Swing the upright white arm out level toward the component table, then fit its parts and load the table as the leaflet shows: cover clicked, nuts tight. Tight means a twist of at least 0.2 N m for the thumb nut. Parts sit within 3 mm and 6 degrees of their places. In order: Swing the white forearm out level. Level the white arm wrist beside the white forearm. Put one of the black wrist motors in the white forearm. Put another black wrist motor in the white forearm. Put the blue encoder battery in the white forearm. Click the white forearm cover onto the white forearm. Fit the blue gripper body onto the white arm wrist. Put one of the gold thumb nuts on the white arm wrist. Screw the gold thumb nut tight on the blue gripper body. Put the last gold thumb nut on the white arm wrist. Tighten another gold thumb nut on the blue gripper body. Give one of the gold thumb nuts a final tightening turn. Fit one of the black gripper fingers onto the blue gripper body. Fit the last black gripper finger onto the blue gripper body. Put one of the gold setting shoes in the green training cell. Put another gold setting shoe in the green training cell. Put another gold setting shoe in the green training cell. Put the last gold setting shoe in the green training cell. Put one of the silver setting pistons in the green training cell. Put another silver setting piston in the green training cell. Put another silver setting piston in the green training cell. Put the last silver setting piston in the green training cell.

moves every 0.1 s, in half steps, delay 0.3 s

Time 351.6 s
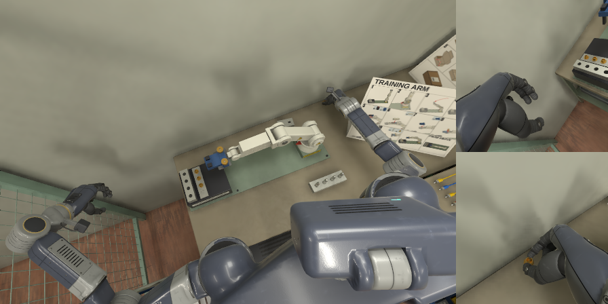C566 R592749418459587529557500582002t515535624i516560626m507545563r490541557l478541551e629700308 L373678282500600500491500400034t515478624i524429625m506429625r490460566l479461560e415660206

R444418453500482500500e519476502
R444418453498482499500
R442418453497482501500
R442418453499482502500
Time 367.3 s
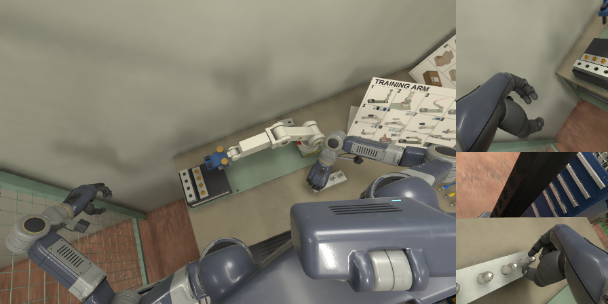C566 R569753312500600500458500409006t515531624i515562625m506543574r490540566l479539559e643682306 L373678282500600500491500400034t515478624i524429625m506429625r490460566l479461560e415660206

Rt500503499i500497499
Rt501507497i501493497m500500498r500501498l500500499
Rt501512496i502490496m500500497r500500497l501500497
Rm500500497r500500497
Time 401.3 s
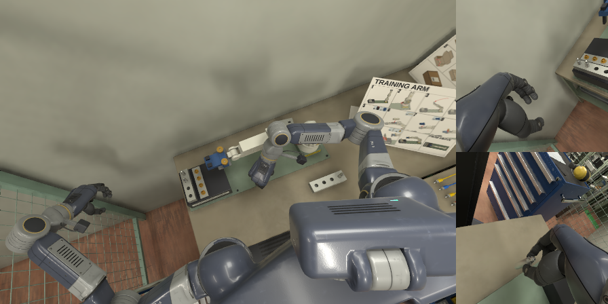C566 R503717305500600500444500417003t515533624i516557626m507545563r490543556l478542551e589681341 L373678282500600500491500400034t515478624i524429625m506429625r490460566l479461560e415660206

R396488487505530504500e418478499
R396488487504530506500e418478492
R396488489504530506500e414474486
R394492492505530504500e413474479
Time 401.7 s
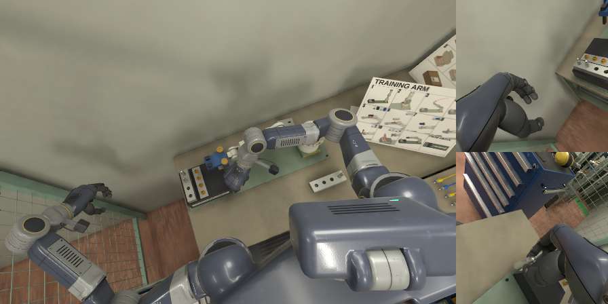C566 R483715301499600501432500427003t515533624i516557626m507545563r490543556l478542551e574678342 L373678282500600500491500400034t515478624i524429625m506429625r490460566l479461560e415660206

R396496498504530502500e416480472
R399506510501528503500e421484467
R402516524499524502500
R403524536498522499500
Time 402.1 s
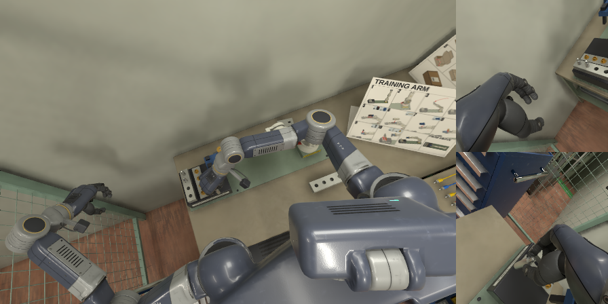C566 R457713298498600503416501445003t515533624i516557626m507545563r490543556l478542551e551671337 L373678282500600500491500400034t515478624i524429625m506429625r490460566l479461560e415660206

R406528539498520499500
R421534535498516499500
R441536529499514502500
R469532521
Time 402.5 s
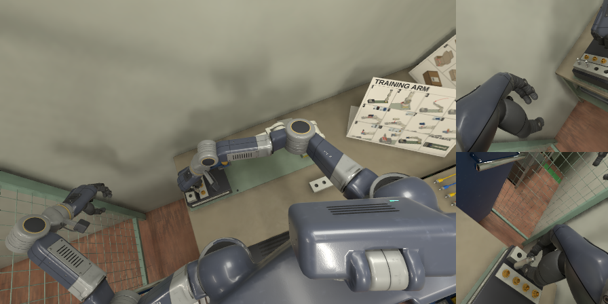C566 R435718303500600501409500460003t515533624i516557626m507545563r490543556l478542551e534670327 L373678282500600500491500400034t515478624i524429625m506429625r490460566l479461560e415660206

R490522513502504501500
R500512509
hold
hold
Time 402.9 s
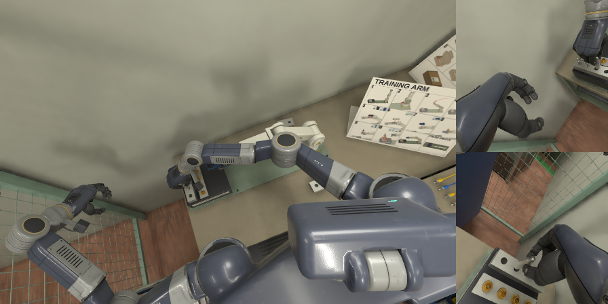C566 R426724307500600499406500466003t515533624i516557626m507545563r490543556l478542551e527672319 L373678282500600500491500400034t515478624i524429625m506429625r490460566l479461560e415660206

hold
hold
hold
hold
R507496499
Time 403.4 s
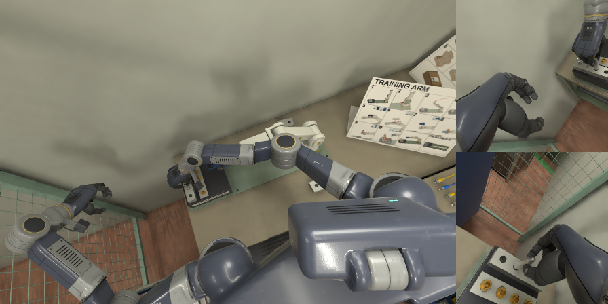C566 R426725308500600500406500466003t515533624i516557626m507545563r490543556l478542551e527672318 L373678282500600500491500400034t515478624i524429625m506429625r490460566l479461560e415660206

Rt502512497
R504498500
hold
hold
R503498499
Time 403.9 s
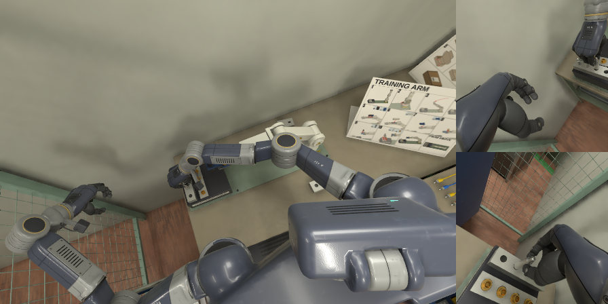C566 R426725308500600500406500466003t515533624i516557626m507545563r490543556l478542551e527672319 L373678282500600500491500400034t515478624i524429625m506429625r490460566l479461560e415660206

R501500503497500501500
R499502502496500500500
R502506501
R503506499
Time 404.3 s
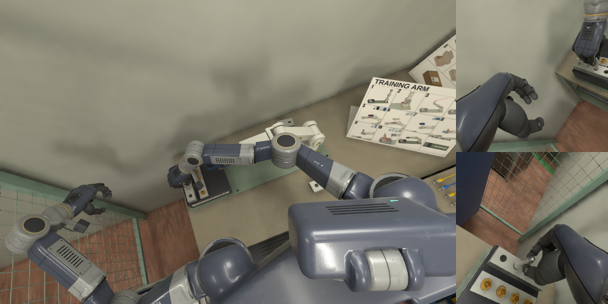C566 R426725308500600500406500466003t515533624i516557626m507545563r490543556l478542551e527672319 L373678282500600500491500400034t515478624i524429625m506429625r490460566l479461560e415660206

R503506499500500500500
R503506497
R503508497
R503508499
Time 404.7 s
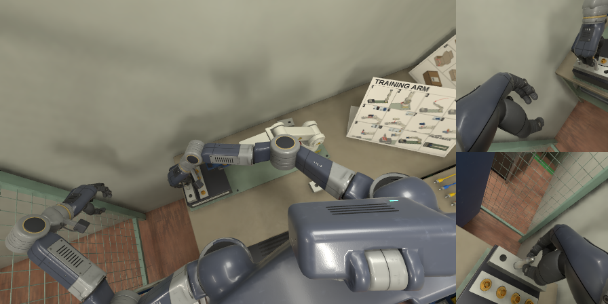C566 R425727308500600498406500466003t515533624i516557626m507545563r490543556l478542551e527673318 L373678282500600500491500400034t515478624i524429625m506429625r490460566l479461560e415660206

R503508499
R503508499
R504508500
R505508498
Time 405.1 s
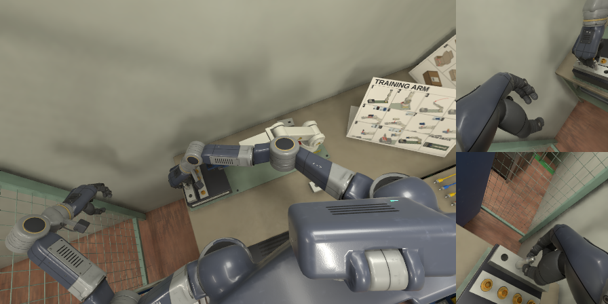C566 R425729308501600498406500466003t515533624i516557626m507545563r490543556l478542551e526674317 L373678282500600500491500400034t515478624i524429625m506429625r490460566l479461560e415660206

R503508497
R503506499
R503506499
R503506497
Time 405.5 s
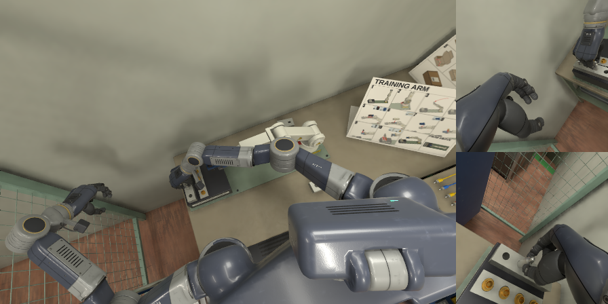C566 R425731308501600498406500466003t515533624i516557626m507545563r490543556l478542551e526675316 L373678282500600500491500400034t515478624i524429625m506429625r490460566l479461560e415660206

R503506497
R503504499
hold
hold
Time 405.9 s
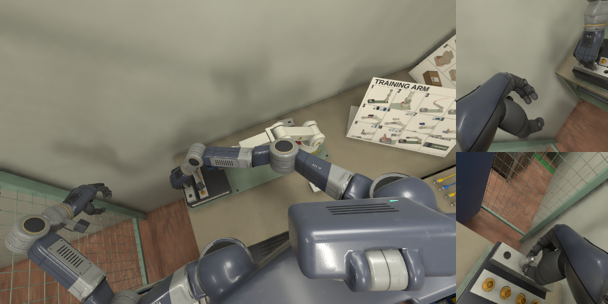C566 R425733308501600498406500466003t515533624i516557626m507545563r490543556l478542551e526676316 L373678282500600500491500400034t515478624i524429625m506429625r490460566l479461560e415660206

Rt501509497i501491497
Rt500503499i500497499
R505500498t500499500i500501500
Rt500498500i500502500
Rt500497500i499503500
Rt500496500i499504500
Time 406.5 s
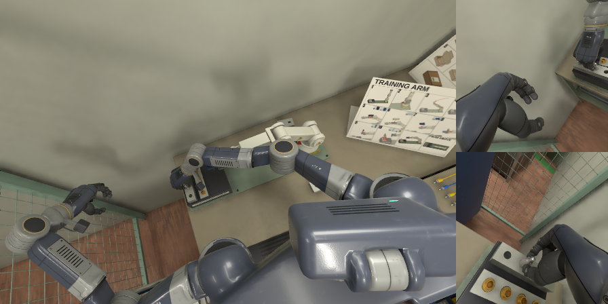C566 R425734308501600498406500466005t515532624i516558626m507545563r490543556l478542551e526676315 L373678282500600500491500400034t515478624i524429625m506429625r490460566l479461560e415660206

Rt500496500i499507500m500498503r500500503l500499504
Rt500498500m500497505r500499504l500499503
Rm500499507r500498507l501498506
Rm500500504l501499503
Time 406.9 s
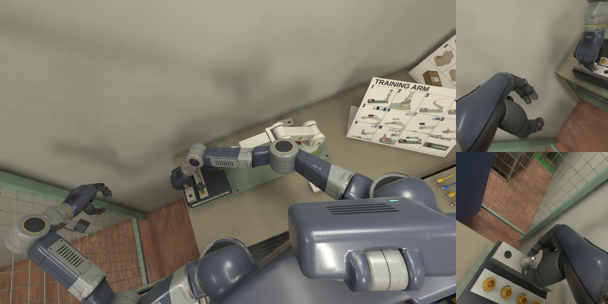C566 R425734308501600498406500466010t515528624i515562626m507545563r490543556l478542551e526676316 L373678282500600500491500400034t515478624i524429625m506429625r490460566l479461560e415660206

R503496499m500500503r500501503l500500503
R503488499t500501500m500500502r500500502l500500502e494486499
R503476497t500501500m500500502r500500502
R510460491t500500501m500500502
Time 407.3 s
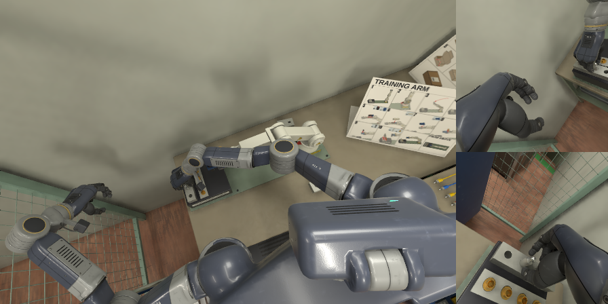C566 R425734308501600498406500466013t515527624i515567626m507542570r490541563l478540557e526676316 L373678282500600500491500400034t515478624i524429625m506429625r490460566l479461560e415660206

R519446482500498500500t500499500r500499501l501500501
R531438465500496500500m499501502
R543438451500496500500
R557442444500494500500e537482540
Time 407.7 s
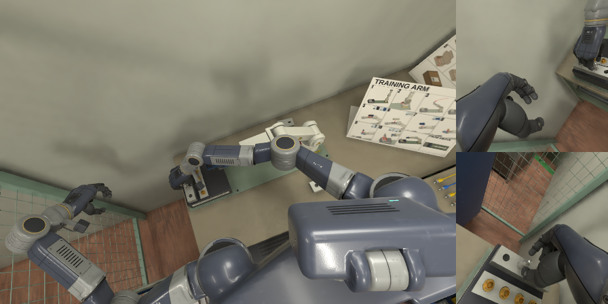C566 R427726306500600498406500465013t515527625i515567626m507542572r490541565l478539559e528673319 L373678282500600500491500400034t515478624i524429625m506429625r490460566l479461560e415660206

R568450449502494501500m500501501e540478542
R582466468504494500500
R593482488504494500500
R602496508504496502500
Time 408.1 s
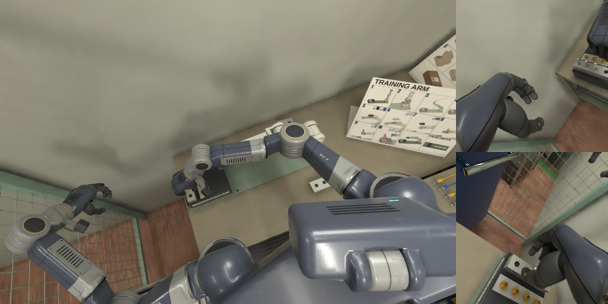C566 R436715297500600499407499462014t515526624i515567626m506543573r490540566l479539559e534670326 L373678282500600500491500400034t515478624i524429625m506429625r490460566l479461560e415660206

R606504516505496502500e591510542
R609506520507494503500e593504537
R609506520508494501500e596508529
R609506520506496501500e600512520
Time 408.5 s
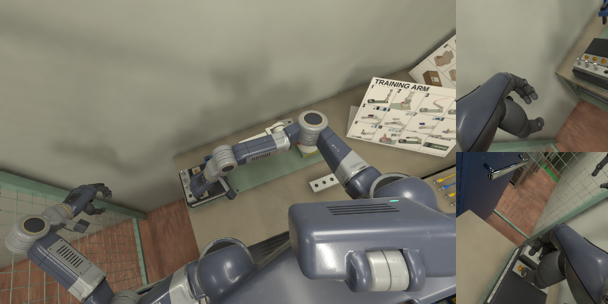C566 R456712296498600503409499459014t515526624i515567626m506544574r490540566l479539559e549670336 L373678282500600500491500400034t515478624i524429625m506429625r490460566l479461560e415660206

R607506519505496502500e604512511
R607506519507494503500e609510505
R609506520508494501500e614508496
R609506520508494501500e618508485
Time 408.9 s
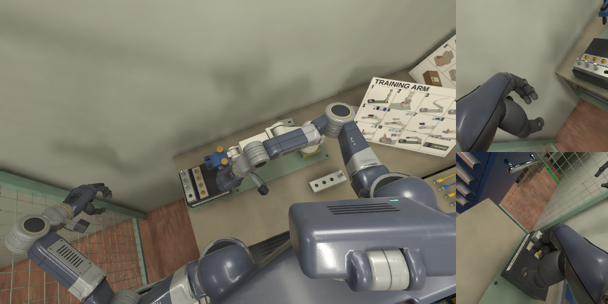C566 R479713301495600508410499456014t515526624i515567626m506544574r490540566l479539559e571671343 L373678282500600500491500400034t515478624i524429625m506429625r490460566l479461560e415660206

R607506519507494503500e622508471
R607510519505494502500e626508457
R608514522503494499500e625504444
R608518524501490498500
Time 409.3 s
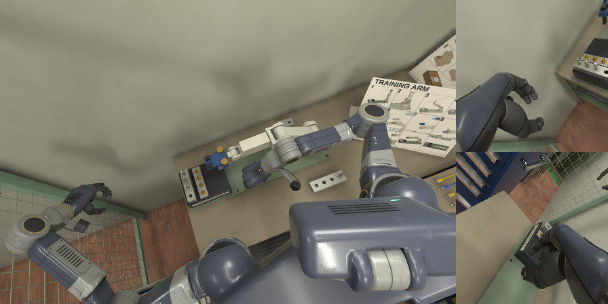C566 R505715306491599514412499452014t515526624i515567626m506544574r490540566l479539559e603674340 L373678282500600500491500400034t515478624i524429625m506429625r490460566l479461560e415660206

R606522523497488497500
R604524522495488496500
R604524522495488498500
R604524522495486498500e571494409
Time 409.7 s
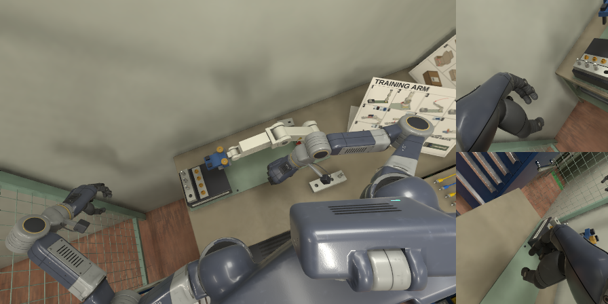C566 R528718310491599514416500446014t515526624i515567626m506544574r490540566l479539559e630676325 L373678282500600500491500400034t515478624i524429625m506429625r490460566l479461560e415660206

R604526522495486496500e557490416
R605526525495486496500e546490422
R605526525495486496500e535488430
R604530522495488496500e526486441
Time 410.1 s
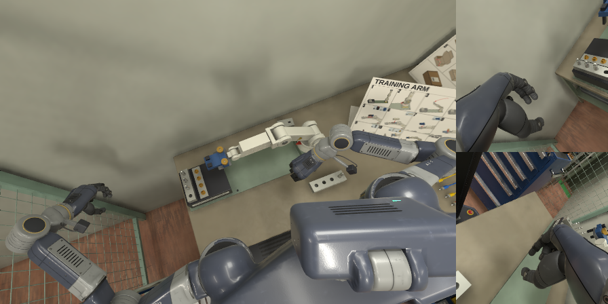C566 R548723314491599511420500440014t515526624i515567626m506544574r490540566l479539559e643676309 L373678282500600500491500400034t515478624i524429625m506429625r490460566l479461560e415660206

R603536519496488494500e519488452
R598544517494486493500e514494464
R595552513494486493500e506496476
R587558510494488493500e502502486
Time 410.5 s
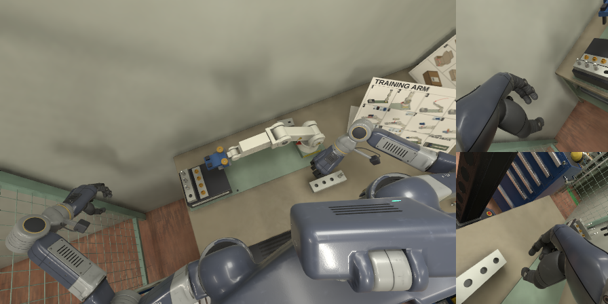C566 R573730319494600506427500432014t515526624i515567626m506544574r490540566l479539559e652673290 L373678282500600500491500400034t515478624i524429625m506429625r490460566l479461560e415660206

R577556508494490493500e501502494
R559542504496492494500
R539526502498494495500
R520512500
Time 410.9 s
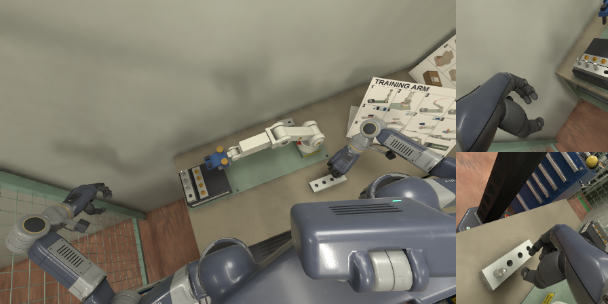C566 R591742321498600501434499425014t515526624i515567626m506544574r490540566l479539559e653673286 L373678282500600500491500400034t515478624i524429625m506429625r490460566l479461560e415660206

hold
hold
hold
hold
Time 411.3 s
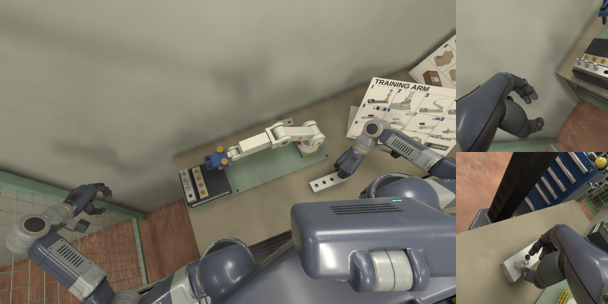C566 R597746322500600500436500423014t515526624i515567626m506544574r490540566l479539559e653674286 L373678282500600500491500400034t515478624i524429625m506429625r490460566l479461560e415660206

hold
R498500499
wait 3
R500508500
R498518499
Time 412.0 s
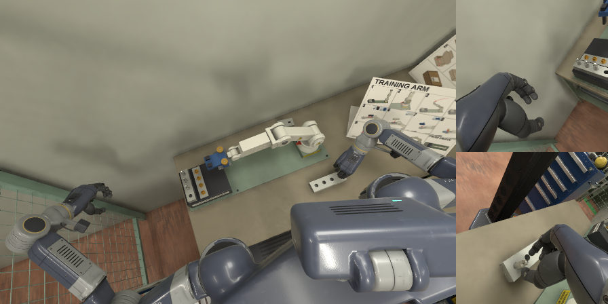C566 R596746322500600500436500424014t515526624i515567626m506544574r490540566l479539559e653674286 L373678282500600500491500400034t515478624i524429625m506429625r490460566l479461560e415660206

R498524499
R501528498
R501524498
R503516499
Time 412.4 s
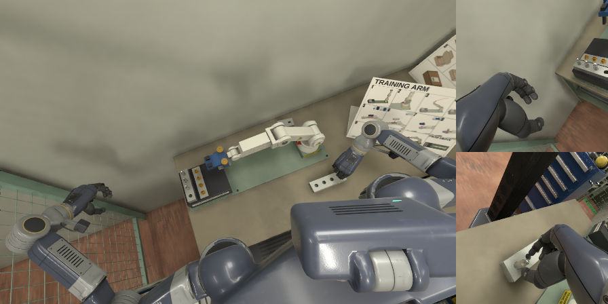C566 R596748322500600500436500423014t515526624i515567626m506544574r490540566l479539559e653675287 L373678282500600500491500400034t515478624i524429625m506429625r490460566l479461560e415660206

R503508499
hold
hold
Rt500504500i501494500
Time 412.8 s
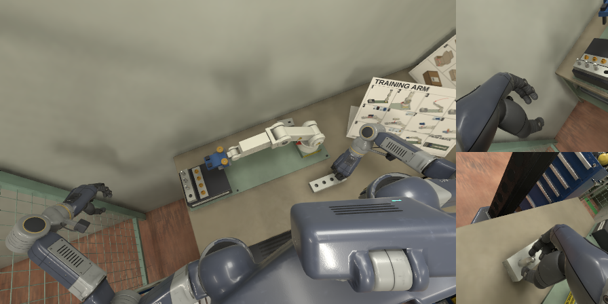C566 R596753322500600500436500423014t515526624i515567626m506544574r490540566l479539559e652678287 L373678282500600500491500400034t515478624i524429625m506429625r490460566l479461560e415660206

Rt500505500i501493500
Ri501493500
Rt500504500i500493500
Rt500504500i500494500
Rt500501500i500497499
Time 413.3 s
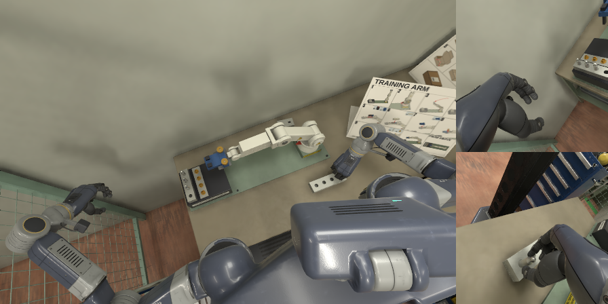C566 R596753322500600500436500424007t515530624i516561626m506544574r490540566l479539559e652678287 L373678282500600500491500400034t515478624i524429625m506429625r490460566l479461560e415660206

Rt500505498i501493497m500500499
Rt501509497i502490496m500500497r500500497l500500498
Rt501512496i502488496
Ri502489496m500500497r500500497l501500497
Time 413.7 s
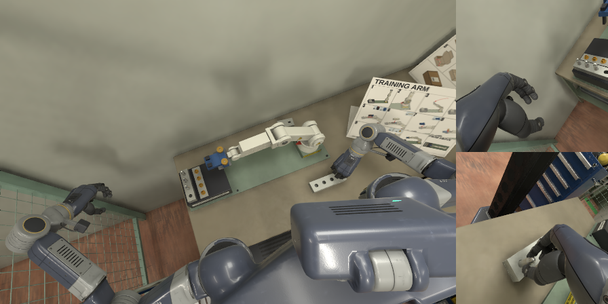C566 R596753322500600500436500424005t515531625i516558626m506544574r490540566l479539559e652678287 L373678282500600500491500400034t515478624i524429625m506429625r490460566l479461560e415660206

Rt501512497m500500497r500500497
Ri502488496m500500497r500500497l501500498
Rm500500497r500500497l500500498
R501498498
